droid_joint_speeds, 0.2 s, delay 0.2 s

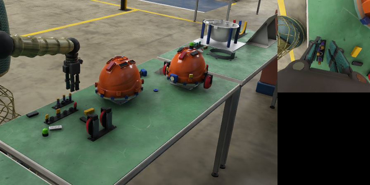R joints 144 79 24 133 -92 -75 24, 497 -405 89, 0 0 -100, 42 -91 0, 29. Torso joints 586. Base. Camera 242 -2090 875, 32 84 -43, 94 -33 5

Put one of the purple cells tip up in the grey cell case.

[-0.21, 0.00, 0.08, -0.01, -0.11, 0.07, 0.03, 0.74, -0.002, 0.000, 0.000, 0.00]
